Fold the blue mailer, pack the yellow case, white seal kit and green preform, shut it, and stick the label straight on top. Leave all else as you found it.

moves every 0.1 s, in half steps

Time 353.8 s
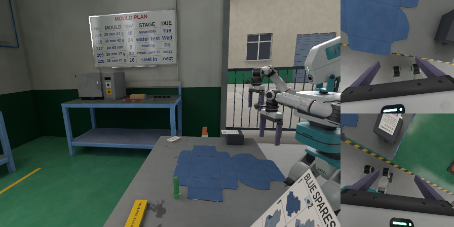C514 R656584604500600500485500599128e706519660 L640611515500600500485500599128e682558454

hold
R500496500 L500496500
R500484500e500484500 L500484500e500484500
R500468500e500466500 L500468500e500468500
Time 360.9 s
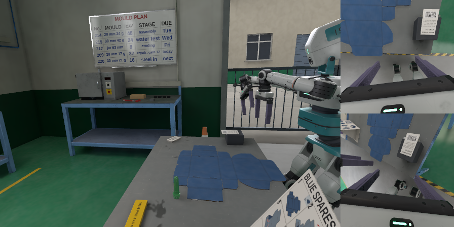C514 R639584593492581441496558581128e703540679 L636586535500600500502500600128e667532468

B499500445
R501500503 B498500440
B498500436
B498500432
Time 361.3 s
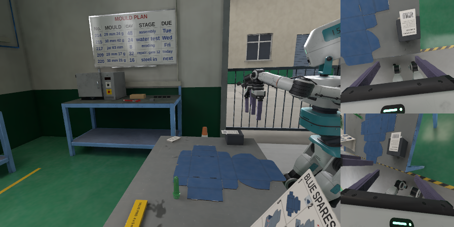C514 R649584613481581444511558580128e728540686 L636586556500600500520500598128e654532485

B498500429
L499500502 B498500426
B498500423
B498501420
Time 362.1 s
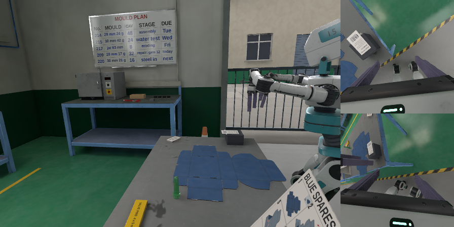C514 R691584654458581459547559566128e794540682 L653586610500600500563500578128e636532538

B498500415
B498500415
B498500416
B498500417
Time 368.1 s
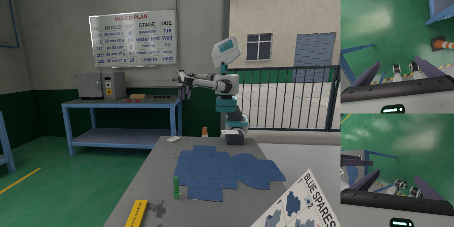C514 R541584785477581445517558579128e625540851 L524585729500600500527500596128e537532656

B550502545
B546502542
B543502538
B539501535
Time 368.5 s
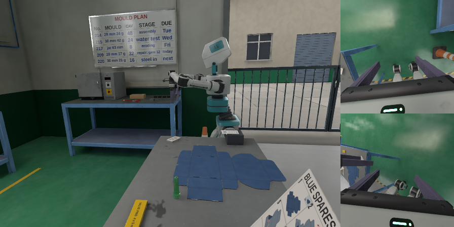C514 R513584775485581443507558581128e587540852 L503585718500600500515500599128e525532648

L502500501 B535501531
R502500501 B530501528
B526500524
B522500520
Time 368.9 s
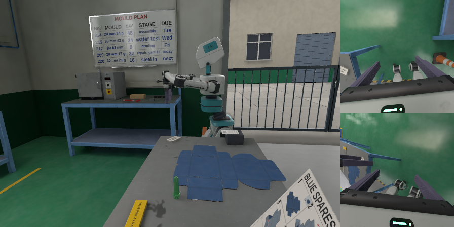C514 R495585767490581442500558581128e562540851 L490586709500600500506500600128e518532641

B517500515
R501498503 L499500502 B513500511
B508500507
hold
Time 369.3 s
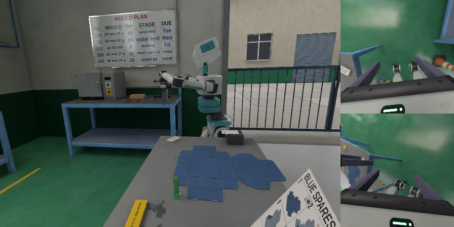C514 R487584764492581442497558581128e552540849 L484586706500600500502500600128e515532638

B504500500
B510500499
B518500498
L497502501 B525500497
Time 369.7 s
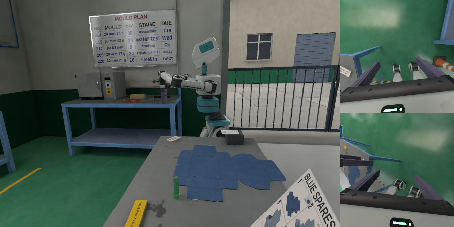C514 R484584764491581442497558581128e548540850 L480585706500600500503500600128e510532639

B533500496
B539500496
B546500495
B551500494
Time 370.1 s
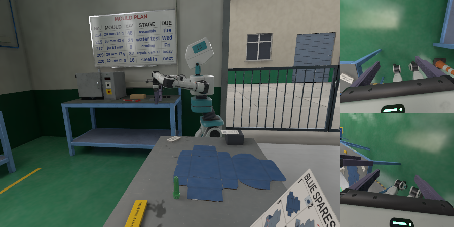C514 R468584766490581442498558581128e534540851 L464585708500600500504500600128e493532640

B556499493
B560499493
R500502500 B564500492
B567500492
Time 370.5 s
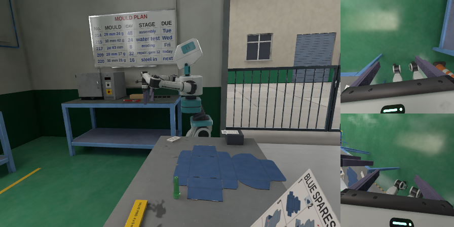C514 R443584770489581442500558581128e510540853 L437585712500600500506500600128e465532644

B569499492
B571499492
B571500492
B571500492
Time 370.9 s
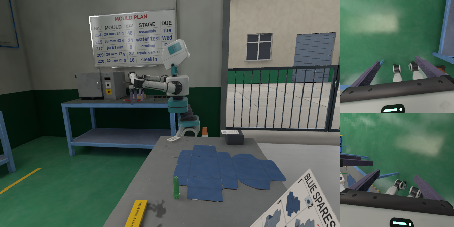C514 R413585775488581442502558581128e483540856 L406585717500600500509500600128e432532648

B570499491
B568499491
B565500492
B562500493
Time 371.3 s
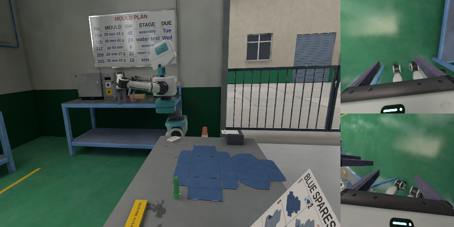C514 R384585781486581442504558581128e456540860 L376586723500600500511500599128e401532654

B558500494
B553499494
B547499494
B541500495
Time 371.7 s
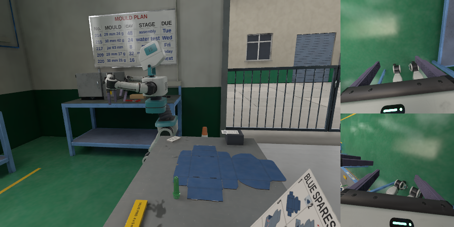C514 R362585786485581443506558581128e435540864 L352586729500600500513500599128e376532659

B534500496
B528500497
B520500498
B513500498
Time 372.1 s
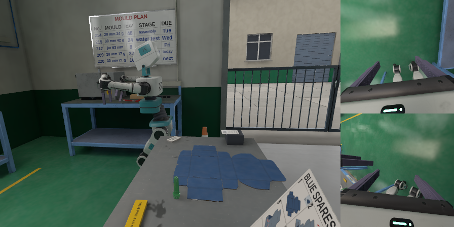C514 R350585789485581443506558581128e424540866 L340586731500600500514500599128e362532661

hold
B503500502
B504500507
B508500511
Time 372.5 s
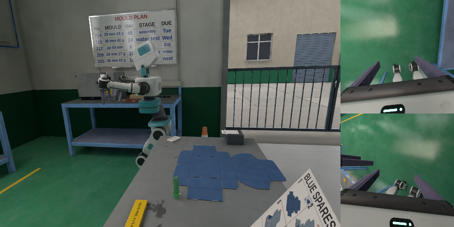C514 R348584788485581443506558581128e421540866 L338585731500600500513500599128e361532661

B512500516
B515500521
R498500499 L498500499 B518501525
L499500497 B521501530
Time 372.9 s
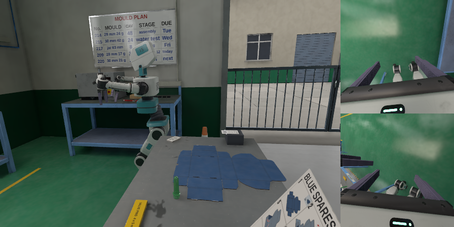C514 R339584782488581442501558581128e407540864 L332585724500600500507500600128e359532656

B525501534
B528501539
B531501543
B533501547
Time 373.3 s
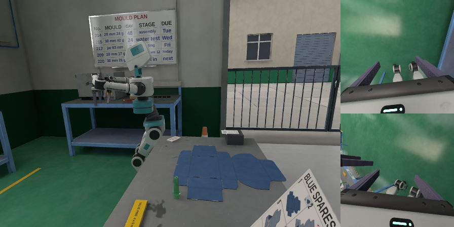C514 R322584769495581441491558581128e380540859 L322585711500600500496500600128e357532646

R499500497 B536502551
B539502555
B542502559
B544502562
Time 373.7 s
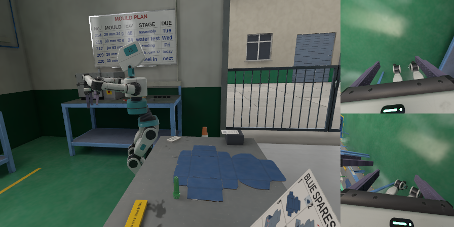C514 R301584747505581441478558578128e344540845 L311585690500600500479500598128e356532631

B546503566
L501500498 B548503569
B550504571
B552504573
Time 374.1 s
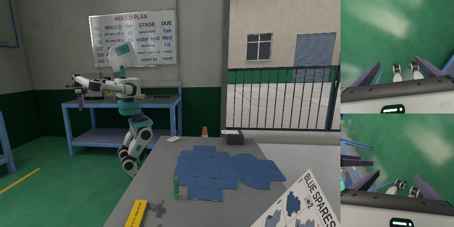C514 R280584715517581443462558572128e302540820 L302585661500600500459500591128e359532614

B554504576
B556504579
B557504581
B558504582
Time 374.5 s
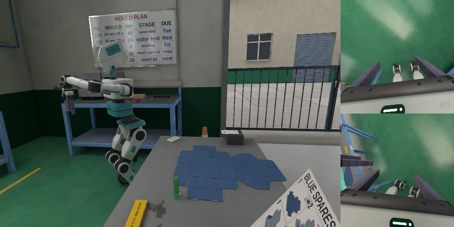C514 R265584675530581449447559561128e261540781 L300585627500600500439500579128e366532594

R501500498 L501500498 B558504583
B559505584
B560505585
B561505586
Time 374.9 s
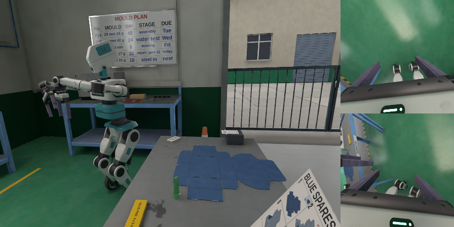C514 R261584628542581459433559545128e230540730 L306585591500600500421500561128e378532576

R500500500500498500500 B561505587
B561505587
B561505586
B560504585
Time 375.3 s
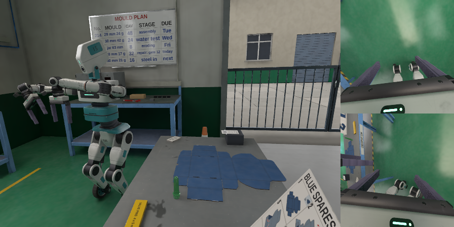C514 R268585581552581472423559525128e212540671 L322585557500600500408500538128e396532561

B559504585
B559505584
B558505582
B557504581
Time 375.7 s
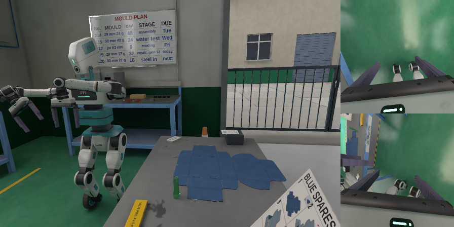C514 R288585538558581486419559505128e210540611 L345585529500600500401500513128e415532552

B556504579
B554504577
B552503574
B551503572
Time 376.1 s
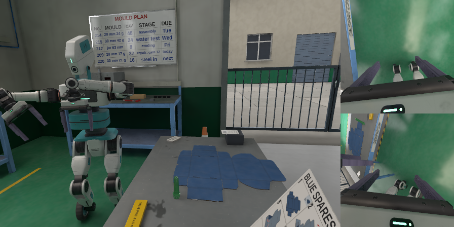C514 R314585505559581500420559486128e221540557 L372585509500600500401500490128e435532548

B549503569
B547503567
B545503563
B542502560
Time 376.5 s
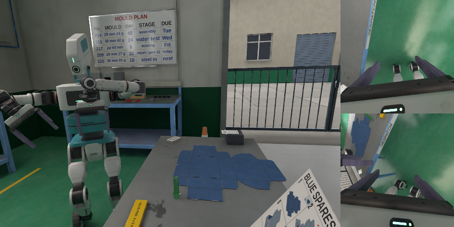C514 R343585481558581512425559470128e242540514 L399585497500600500405500470128e453532548

B539502556
B537502552
B534501548
R500500500500502500500 L498500499 B531501545
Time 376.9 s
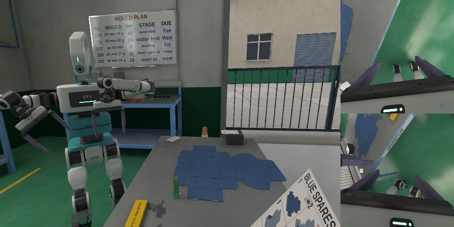C514 R369585467555581521430558458128e263540483 L422585492500600500411500455128e466532551

B528501541
B526501536
B523501531
R497500501 B519500526
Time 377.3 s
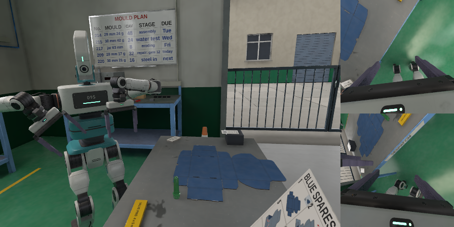C514 R388585460553581527435558451128e281540464 L438585490500600500416500445128e475532554

R497498501 B515500522
B512500517
R498500499 L498500499 B509500513
B505500508
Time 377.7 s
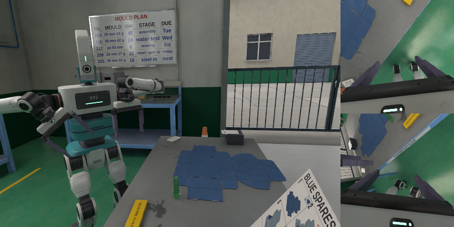C514 R397584457551581530438558448128e291540455 L445585490500600500420500440128e480532556

hold
R499498502
hold
hold
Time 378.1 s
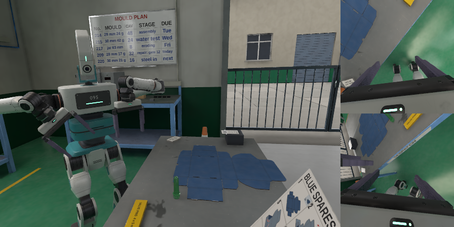C514 R398584457551581530438558447128e291540455 L446585490500600500420500440128e480532556

hold
B501500503
B505500511
B511500522
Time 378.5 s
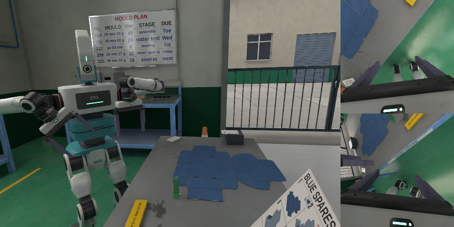C514 R401584457551581531440559446128e293540453 L448585491500600500421500438128e480532557

L503502499 B517501534
R503502499 B521501545
L503500502 B525501555
R502500501 B529501563
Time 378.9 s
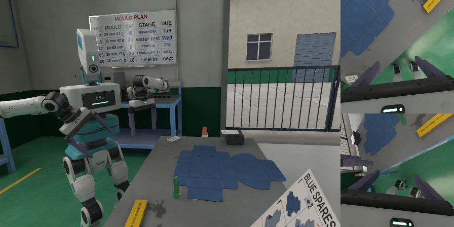C514 R424584457545581538448559438128e315540439 L466585498500600500431500428128e487532566

B533502569
B535503574
R502500501 B536503576
B536502577
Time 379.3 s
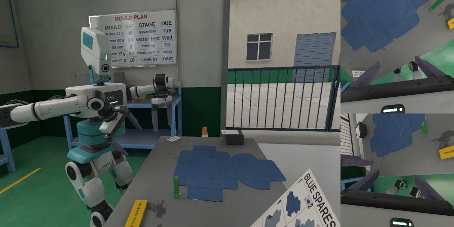C514 R460584463535581547463558428128e356540421 L491585512500600500449500414128e496532583

B535502576
R500500500 B533503573
B531502567
B528502560
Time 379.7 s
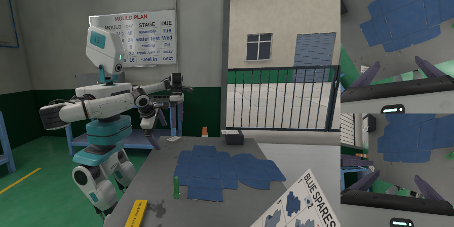C514 R491584476524581554480558421128e400540413 L511585531500600500469500405128e500532602

B525501552
B520501543
B515500533
L498500499 B510500521
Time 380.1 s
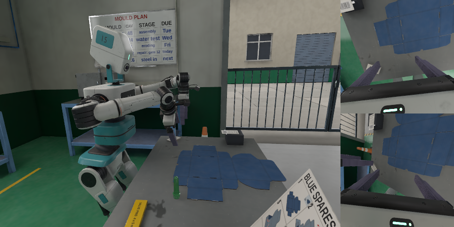C514 R507584486518581556489558420128e427540413 L520585543500600500480500402128e501532614

R497498498 B504500509
R498500496 L499500497
hold
hold
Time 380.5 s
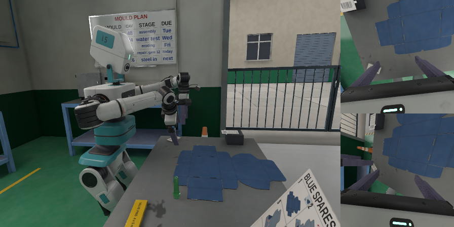C514 R507584486518581556490558420128e430540413 L520585543500600500481500402128e501532615

hold
hold
hold
R527524506500500500460 L498514482500478500472
R553548514499500497460 L495530461498454499500
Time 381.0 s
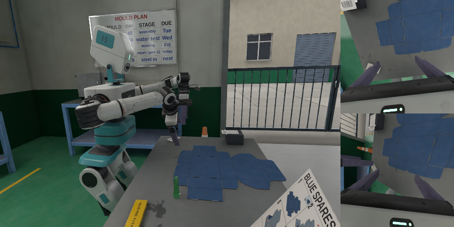C514 R509586487518581556490558419128e432540414 L520586542500600500488500401128e501532613

R564560516499498497460 L495538453498446499500
R562558515501500496500 L494534455498446499500
R564558516499500494460 L494532455498446499500
R564558516499500494460 L495534453498446499500
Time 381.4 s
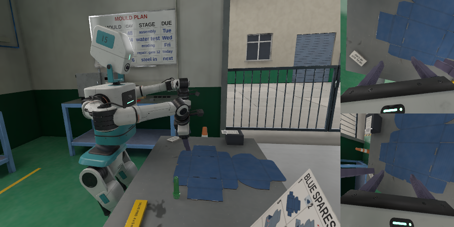C514 R523599491519580557492559419087e443545419 L519594532501600499528499404100e502535605

R564558516498500496460 L495534453498446499500
R562556515499502497460e550518536 L492534454498446499500
R562556515501502496460 L494534455498446499500
R563556514499500494474 L494534455498446499500
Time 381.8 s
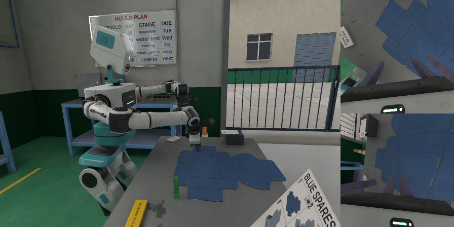C514 R537612494520580557493559419005e454550427 L518602522502600500565499424100e502538596

R564558516 L494532455498446499500
R559558516498500496500 L494534455497446498500
R545562511 L494538455497446498500
R530564506 L493544457498448499500
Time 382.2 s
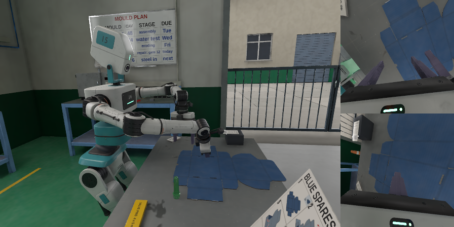C514 R549625497521580556495558419000e464558438 L516610512503600499590497456100e501541586

R514556500499502497500 L495560461498454499500
R505544496 L495576468498462499500
R499532494 L498574482498478499500
R499526494 L500562493
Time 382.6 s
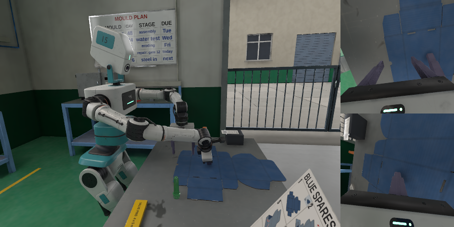C514 R550635497522580556495558419000e465564441 L515624505503600500598497483100e499549579

R497526493 L501552498
R497534491 L502544501
R497534491 L503526499
hold
